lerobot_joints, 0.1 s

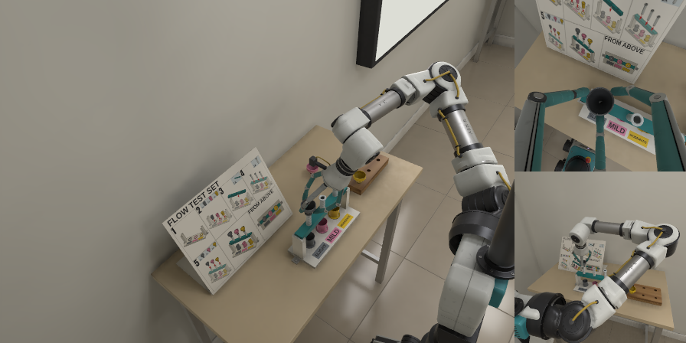R joints 132 44 -103 119 -85 70 -2, 503 -43 210, 47 20 -86, -13 -95 -29, 43, tips 0 -28 199, 24 14 200, -24 14 199. Torso joints 295. Base. Camera 107 629 1133, 47 -54 -69, -82 -57 -11
{"j1.pos": 132.0, "j2.pos": 43.7, "j3.pos": -103.1, "j4.pos": 119.2, "j5.pos": -84.6, "j6.pos": 69.9, "j7.pos": -1.5, "grip.pos": 25, "thumb_x.pos": 0.0, "thumb_y.pos": -28.2, "thumb_z.pos": 199.2, "index_x.pos": 24.1, "index_y.pos": 13.8, "index_z.pos": 199.7, "middle_x.pos": -24.4, "middle_y.pos": 13.8, "middle_z.pos": 199.5, "t1.pos": 294.9, "forward.pos": 0.0, "left.pos": 0.0, "turn_left.pos": 0.0}

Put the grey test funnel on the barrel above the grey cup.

{"j1.pos": 132.0, "j2.pos": 43.7, "j3.pos": -103.1, "j4.pos": 119.3, "j5.pos": -84.6, "j6.pos": 69.9, "j7.pos": -1.5, "grip.pos": 23, "thumb_x.pos": 0.0, "thumb_y.pos": -26.5, "thumb_z.pos": 198.6, "index_x.pos": 23.1, "index_y.pos": 13.7, "index_z.pos": 199.7, "middle_x.pos": -23.4, "middle_y.pos": 13.8, "middle_z.pos": 199.5, "t1.pos": 294.9, "forward.pos": 0.0, "left.pos": 0.0, "turn_left.pos": 0.0}
